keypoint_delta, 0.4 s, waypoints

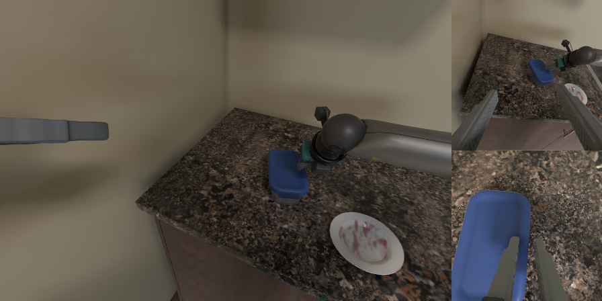R 213 405 454, 5 83 56, 99 2 -12, 20. L -166 137 207, 56 46 69, 83 -35 -44, 80. Camera 1395, 0 61 79, 100 0 0

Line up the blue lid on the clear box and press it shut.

R487490505495503494504503493 L500500500
